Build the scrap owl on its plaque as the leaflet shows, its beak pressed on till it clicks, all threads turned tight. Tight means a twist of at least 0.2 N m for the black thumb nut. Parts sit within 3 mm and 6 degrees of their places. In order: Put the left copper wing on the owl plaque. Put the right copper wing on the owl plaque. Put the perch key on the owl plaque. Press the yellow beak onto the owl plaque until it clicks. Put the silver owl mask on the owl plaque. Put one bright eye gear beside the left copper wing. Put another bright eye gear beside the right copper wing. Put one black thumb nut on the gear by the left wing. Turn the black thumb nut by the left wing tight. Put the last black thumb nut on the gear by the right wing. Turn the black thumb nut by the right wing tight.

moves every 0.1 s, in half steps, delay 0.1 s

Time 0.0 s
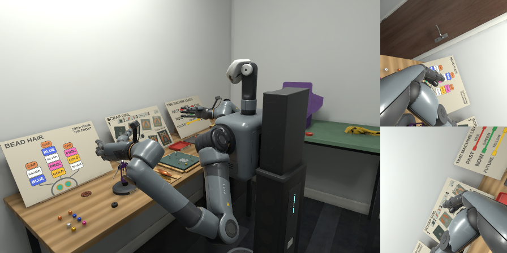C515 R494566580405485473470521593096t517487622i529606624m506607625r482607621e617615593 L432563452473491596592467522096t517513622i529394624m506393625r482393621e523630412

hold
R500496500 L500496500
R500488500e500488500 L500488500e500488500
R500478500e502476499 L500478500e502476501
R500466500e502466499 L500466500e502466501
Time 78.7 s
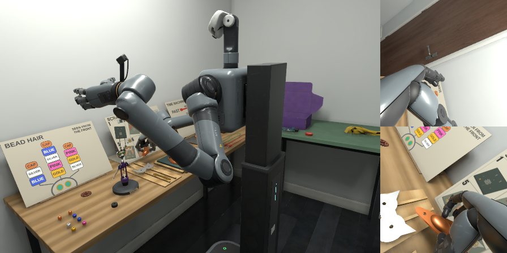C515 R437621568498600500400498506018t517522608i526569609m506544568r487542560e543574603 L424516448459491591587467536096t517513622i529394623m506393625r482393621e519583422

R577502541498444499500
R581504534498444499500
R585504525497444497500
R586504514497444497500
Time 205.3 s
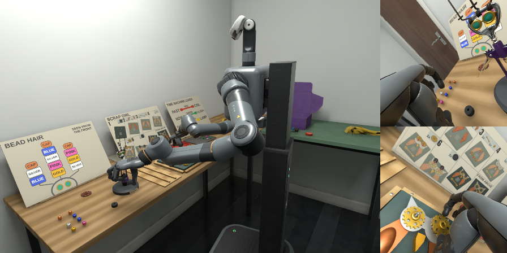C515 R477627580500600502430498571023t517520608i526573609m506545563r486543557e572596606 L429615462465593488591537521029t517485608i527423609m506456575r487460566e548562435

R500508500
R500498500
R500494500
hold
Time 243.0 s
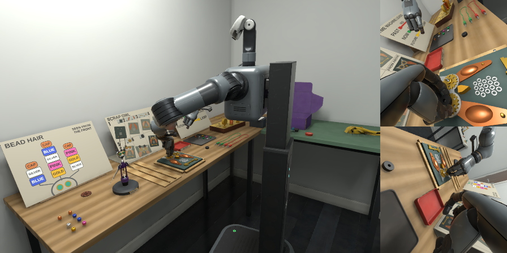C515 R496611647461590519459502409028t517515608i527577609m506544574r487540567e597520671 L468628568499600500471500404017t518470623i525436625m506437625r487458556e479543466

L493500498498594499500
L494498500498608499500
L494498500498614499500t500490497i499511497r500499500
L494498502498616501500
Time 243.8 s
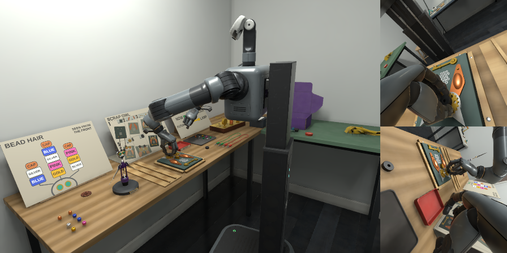C515 R495611647461590519459502409028t517515608i527577609m506544574r487540567e597519671 L468628568501600501406501534017t517470623i525436625m506436625r486457556e470548500

L497498503497616503500e500486561
L499498502499610502500t500492498i499507498m500505498e494464550
L499500502498570501500t500497499i500502499m500502499
L497500503498528501500t500501500i500499500m500499500e499484517
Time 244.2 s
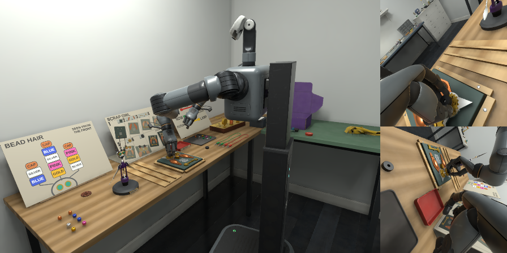C515 R495611647461590519459502409028t517515608i527577609m506544574r487540567e597520671 L468628569500600500460500592018t517471623i525436625m506437624r486457556e469545513

Li500498500m500498500
Lt500502500i500498500m500498500
Lt500502500i500498500m500498500
L500498500t500506500i501494500m500494500r500501502
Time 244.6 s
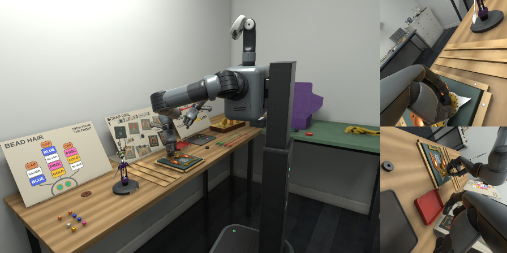C515 R495611647461590519459502409028t517515608i527577609m506544574r487540567e596519671 L468628569500600500466500594022t517472623i525434625m506434625r486457556e469543515

Lt500505500m500494500r500501505
Li500496500r500501505
L500500500500496500500m500499500r500501505
L500500500500460500500r500501505
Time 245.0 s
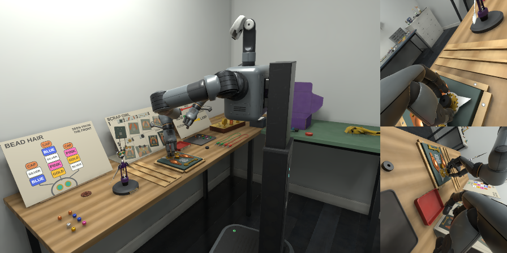C515 R495611647461590519459502409028t517515608i527577609m506544574r487540567e596519671 L468628569500600500465500594033t517477623i526428625m506428625r487458561e469542515

L498500499501418502500r500501504
L497500497500398500500r500501503
L496500495502396499500r500501502e496504447
L496500495502394499500
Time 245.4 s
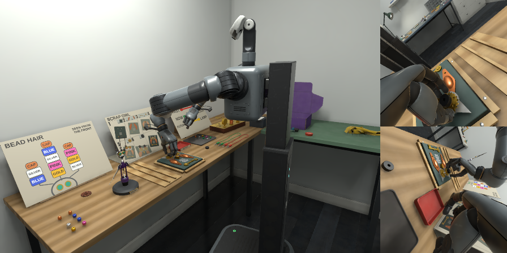C515 R495611647461590519459502409028t517515608i527577609m506544574r487540567e597519671 L468628569500600499418500557033t517478623i526428625m506428625r487459566e469545510

L499498496501394498500
L501498498501394498500e506494415
L501500496502394499500
L501500496502392499500
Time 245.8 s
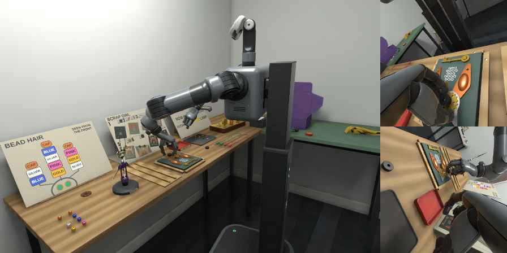C515 R495611647461590519459502409028t517515608i527577609m506544574r487540567e597519671 L467627568500600499402500481033t517478623i526428625m506428625r487460567e469545495

L503500497502394499500e520478408
L503500497502400499500
L503502497502406501500
L504502499504416501500
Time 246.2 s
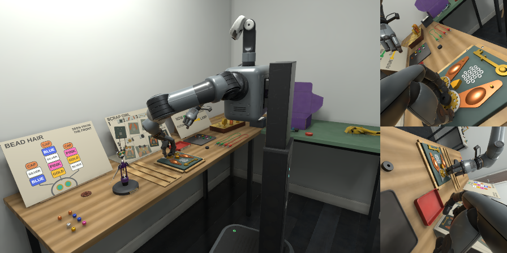C515 R495611646461590519459502409028t517515608i527577609m506544574r487540567e597520671 L467628567500600498444499417033t517478623i526428625m506428625r487460567e473541476

L504500501504426499500i500501500e527502450
L504500501504430499500e536532452
L506500500502430501500e548562452
L507500502502424501500
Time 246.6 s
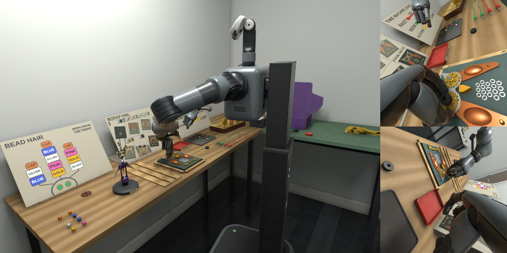C515 R495611647461590519459502409028t517515608i527577609m506544574r487540567e597520671 L467628567501600499498499400033t517478623i526429625m506428625r487460567e479541465

L505500503502418501500
L503498503502410501500e570606489
L501498504502400501500
L501498502501394502500
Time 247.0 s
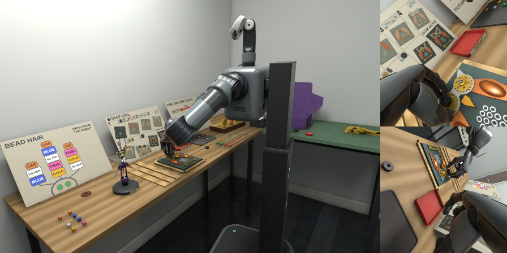C515 R495611647461590519459502409028t517515608i527577609m506544574r487540567e597520671 L469628567502600500558499419033t517478623i526429625m506428625r487460567e491561459

L501498502501392502500
L499498502499392502500e544588585
L499498504499394502500i500502500m500502500
L500498506499394502500t500494501i499508500m500508500
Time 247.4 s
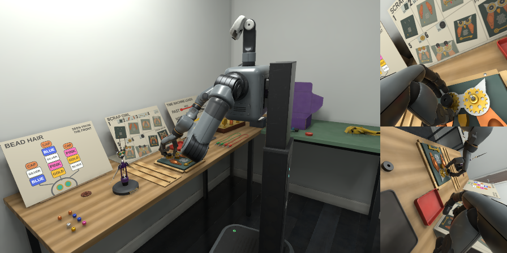C515 R495611647461590519459502409028t517515608i527577609m506544574r487540567e597519671 L468628568501600501599499487032t517478623i526429625m506428625r487460567e504583471

L501498504498396501500t500489501i499512500m500512500e537550616
L503496503498430501500t500489500i499506500m500508500
L502498501498472501500t500498500i500504500m500506500
Lt501496498i500505498m500503498
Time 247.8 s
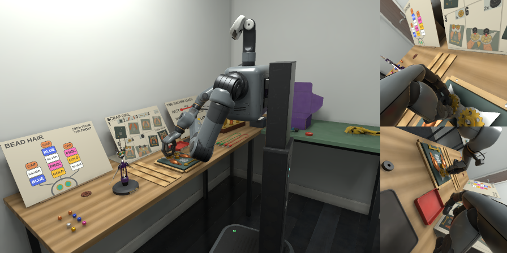C515 R495611647461590519459502409028t517515608i527577609m506544574r487540567e597519671 L469628568500600501589500546019t516471624i525435626m506436626r487460567e512593492

Lt502491497i499508498m500506497r500500498
L502500501500504500500t502485495i499509497m500507496r500500497
L502498501501540502500t502485496
L502498501499586502500r500500497e464464409
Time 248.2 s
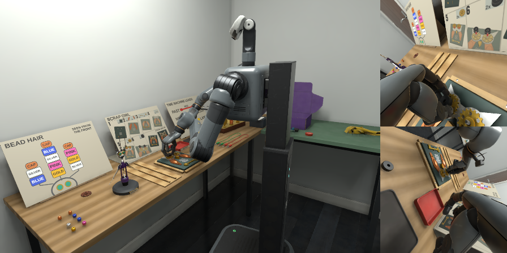C515 R495611647461590519459502409028t517515608i527577609m506544574r487540567e597519671 L469628568500600500591500542017t516471623i525437625m506437625r487460564e512593493

L504498499498608501500t502487497r500500497
L501500498500614500500e456426388
L501500498500616500500r500500497
L501500498500616500500
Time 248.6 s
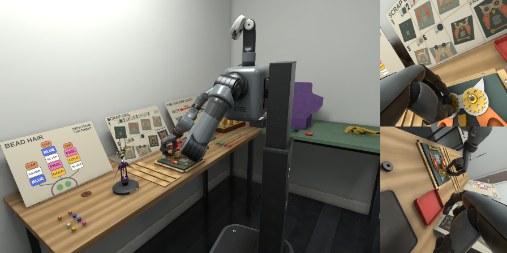C515 R495611646461590519459502409028t517515608i527577609m506544574r487540567e597520671 L468628568499600500593501463017t517471624i525436625m506437624r487460561e503582472

L501502498500614500500e443390442
L501502498499614498500t500487497r500499498
L501502496499600498500
L499502496499580498500
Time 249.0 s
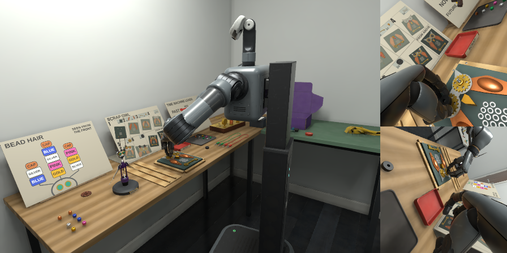C515 R495611647461590519459502409028t517515608i527577609m506544574r487540567e597519671 L468628568499600500532500405017t517470624i525436625m506437624r487459559e490559459

L497502497499570498500r500499498
L494502495499568498500
L494500495498568501500
L495500497498570501500
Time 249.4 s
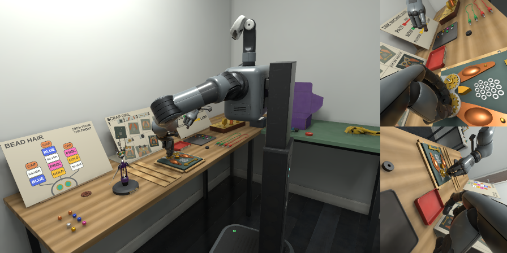C515 R496611647461590519459502409028t517515608i527577609m506544574r487540567e597519671 L468628568500600501478500403017t517470624i525436625m506437624r487458557e478541466

L495500497498576499500
L494500500498592499500
L494498502498608499500
L494498502498616499500
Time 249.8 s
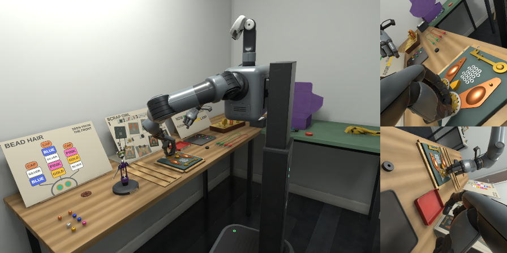C515 R495611647461590519459502409028t517515608i527577609m506544574r487540567e597519671 L468628568500600501424500435017t517469624i525435625m506436625r487458556e473542477

L495498504498616501500
L495498504496616501500e488508604
L497498503496616501500
L497500503497616503500e498496584
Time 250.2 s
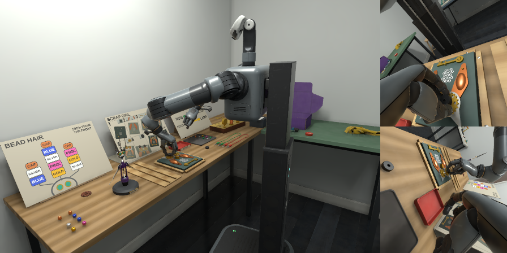C515 R495611647461590519459502409028t517515608i527577609m506544574r487540567e596519671 L468628568501600501402501518017t517469624i525435625m506436625r487458556e469546497

L499500504497616503500
L499498504496616501500
L499500504498604501500t500493498i499507498m500505498r500499500e501486539
L499500502499562502500t500498500i500502500m500501500r500499500
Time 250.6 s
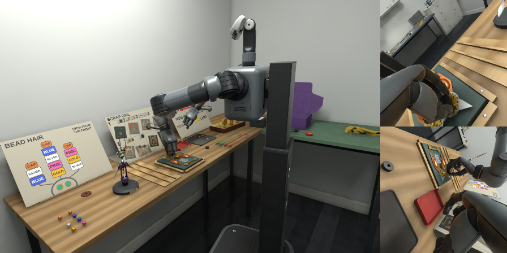C515 R495611647461590519459502409028t517515608i527577609m506544574r487540567e597519671 L468628569501600500450501586017t517470624i525436625m506436625r487458556e469545512

L499498502499522502500t500501500i500499500m500499500r500501500
Lt500501500i500498500m500498500r500501500
L499500502t500502500i500498500m500498500
L501500502500502500500t500502500i500498500m500498500
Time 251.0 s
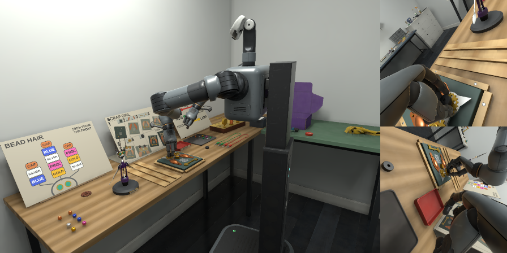C515 R495611647461590519459502409028t517515608i527577609m506544574r487540567e597520671 L468628569500600500466500594021t517471624i525433625m506434625r487458556e469544515

L500500500t500507500i501494500m500494500r500500502
Li501493499m500493499r500501505
Li500496499m500495499r500502506
Lm500499500r500502506
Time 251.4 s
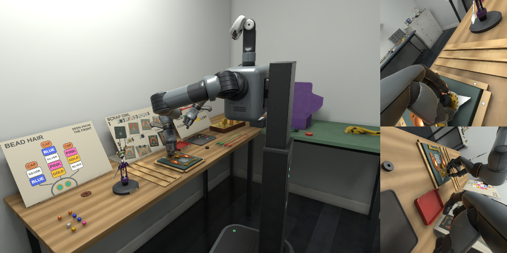C515 R495611647461590519459502409028t517515608i527577609m506544574r487540567e597520671 L468628569500600500467500594033t517477624i526427625m506428625r487459560e469544515

L500500500500490500500i500501500r500500505
L499500498501450502500i500501500r500499504
L497500497501412502500i500501500m500501500
L496500495500396500500e498508459
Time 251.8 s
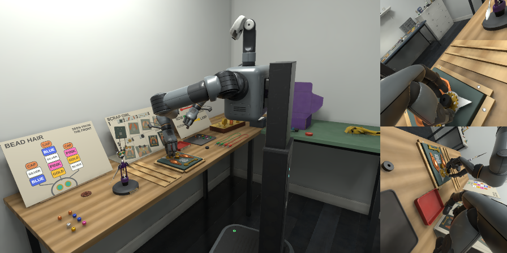C515 R495611647461590519459502409028t517515608i527577609m506544574r487540567e597519671 L468628569499600500444500583034t516478624i526428625m506428625r487460566e469545514

L496500495501392498500r500500501
L496498495502394499500
L499498496502394499500e502498422
L501500496502394499500
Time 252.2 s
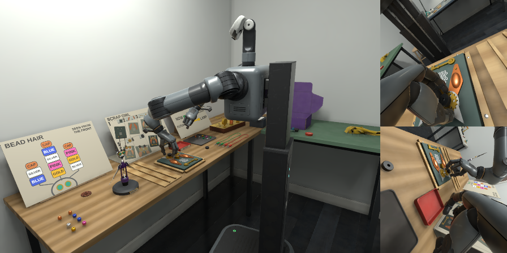C515 R495611647461590519459502409028t517515608i527577609m506544574r487540567e597520671 L467628568499600499401499517034t517478624i526428625m506428625r487460567e469547502

L501500496502394499500
L501500496501392498500e517484405
L501498498504394499500
L503500497502402499500
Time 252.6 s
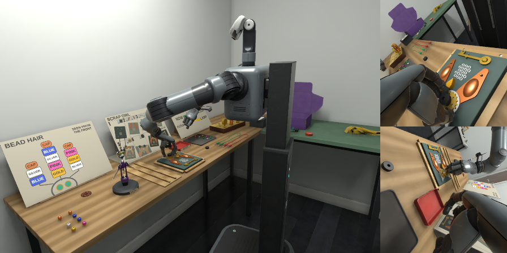C515 R495611647461590519459502409028t517515608i527577609m506544574r487540567e597520671 L467628568500600498420499440034t517478624i526428625m506428625r487460567e471544483

L503502497502408499500
L504502499502416501500
L506500500504424501500e532512448
L507500502504428499500i500501500e543544449
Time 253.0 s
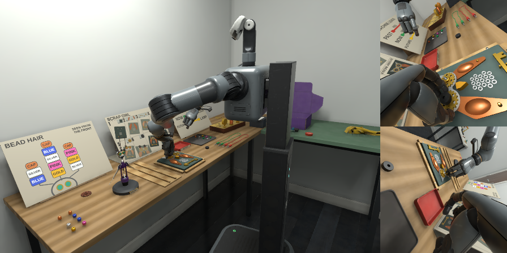C515 R495611647461590519459502409028t517515608i527577609m506544574r487540567e597520671 L467628567500600498475499403034t517478624i526428625m506428625r487460567e476540469

L507500502504428499500e557574454
L504498501502424501500
L504498501501416502500
L503498503501406502500
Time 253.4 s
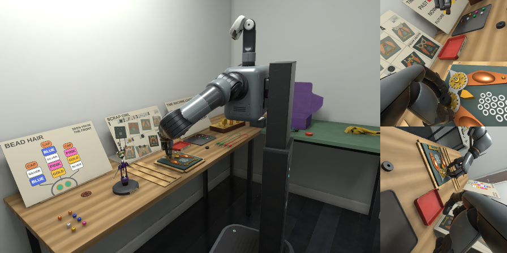C515 R495611646461590519459502409028t517515608i527577609m506544574r487540567e597520671 L468628567502600500531499405033t517478624i526429625m506428625r487460567e487554459

L501498504501396504500
L499498502501392504500
L501498502501392502500e553596572
L501498504501394502500
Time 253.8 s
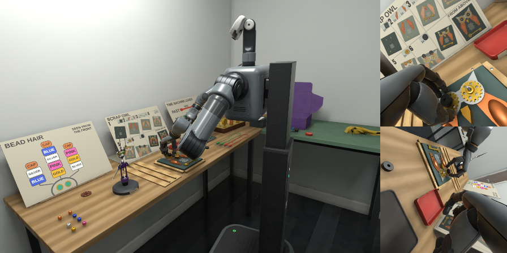C515 R495611647461590519459502409028t517515608i527577609m506544574r487540567e597520671 L468628567501600501589500455033t517478624i526429625m506428625r487460567e502576464

L501500504500394500500t500495500i500503500m500504500
L499498504500392500500t500490500i499509500m500509500e537556616
L501496504498402501500t500490500i499509500m500509500
L503498503496444501500t501490498i500505499m500504499r500500499
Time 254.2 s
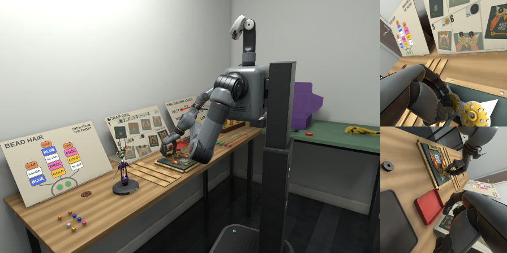C515 R495611647461590519459502409028t517515608i527577609m506544574r487540567e597519671 L468628568500600502595499533023t516473624i525434625m506434625r487460567e511592485

L501498502498482501500t503480493i499507497m500507496r500500497
Lt505470487i499514494m500513493
Lt503477491i499511496m500510495r500500497
L500498500499510502500t504475490i499512496m500511495r500500497
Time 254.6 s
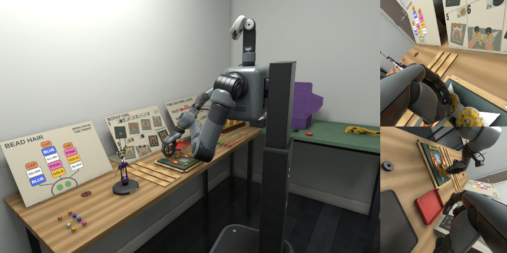C515 R495611647461590519459502409028t517515608i527577609m506544574r487540567e597519671 L469629568500600501588500547017t516469623i525436624m506436624r487459564e514594494

L498496499499552502500t504472488i499514495m500512494r500500497
L498496499498594501500t504471487i499515495m500513494r500500497e461460399
L497498497498612501500t504474489i499513496m500511495r500500497
L497498497499616502500t504471487i499515495m500512494e453422387
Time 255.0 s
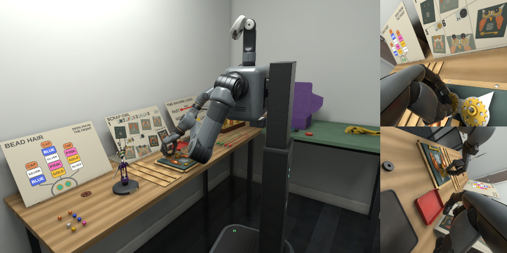C515 R495611647461590519459502409028t517515608i527577609m506544574r487540567e597519671 L469629568500600500600500501016t516469623i525436624m506436623r487459561e510590483

L497498497501616502500m500512495r500499497
L497498497500614500500
L497500497500614500500t503471488e434388447
L497500497500610500500t503472488r500499499
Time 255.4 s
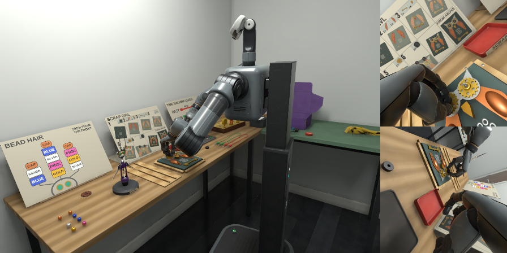C515 R495611647461590519459502409028t517515608i527577609m506544574r487540567e596519671 L469629568499600500565500424016t517468622i525435624m506436623r487459558e499572462

L497500497499594498500
L495500497499578498500
L495500497500572500500
L495500497500570500500
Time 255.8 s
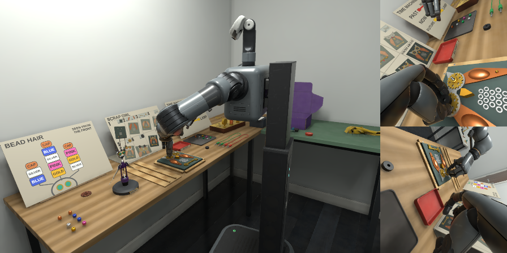C515 R495611647461590519459502409028t517515608i527577609m506544574r487540567e597519671 L468628567500600500502500400016t517468622i525435624m506436623r486458557e484549461

L493500498500570500500
L493498498498572501500
L496496499498570499500
L496496499499564498500
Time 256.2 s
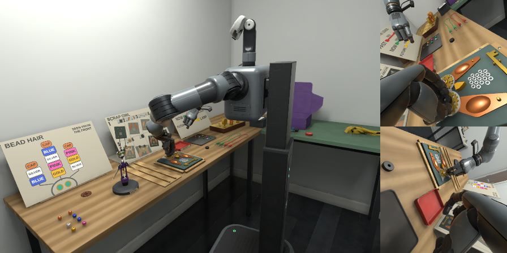C515 R495611647461590519459502409028t517515608i527577609m506544574r487540567e597519671 L468628568500600501451500413016t518467622i525434624m506436624r486458557e476541470

L496496499500560500500
L496496499498560501500t500474489i499518494m500513494
L498496499498560501500
L498496499498560501500
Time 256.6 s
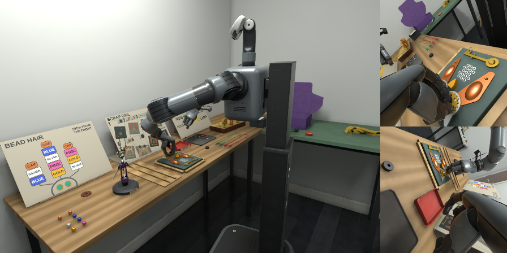C515 R495611647461590519459502409028t517515608i527577609m506544574r487540567e597519671 L467628568501600501418501443016t519467622i525434624m506436624r486458557e472545480

L498496499498560501500
L498496499499560502500
L498498499499560502500
L498498499498560501500
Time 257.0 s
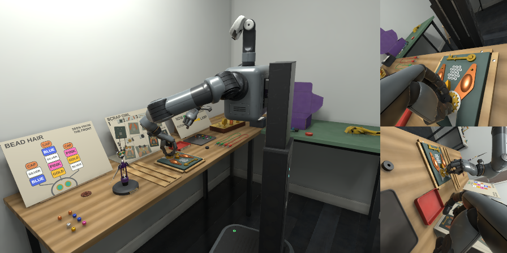C515 R495611647461590519459502409028t517515608i527577609m506544574r487540567e597519671 L467628568501600501401501484016t519467622i525433625m506436624r486458557e470547490

L497496497498548501500e494494542
L499500498500486500500t497474489
hold
hold
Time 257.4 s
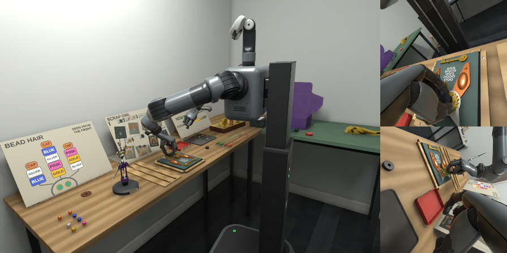C515 R495611647461590519459502409028t517515608i527577609m506544574r487540567e597519671 L467628569501600500400501494016t518467622i525434624m506436624r486458557e470547496

hold
hold
Lt499483494i499512496m500509496
Lt500496499i500503499m500502499
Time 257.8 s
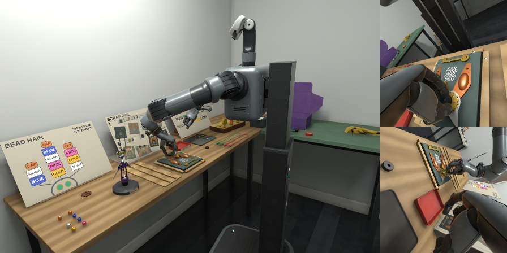C515 R495611647461590519459502409028t517515608i527577609m506544574r487540567e596519671 L467628568501600500400501493016t517467622i525434624m506436624r486458557e470547494

Lt500501500i500499500m500499500
Lt500501500i500499500m500498500
Lt499502500i500498500m500498500
Lt499502500i500498500m500498500
Lt499507500i500495500m500495500r500501502
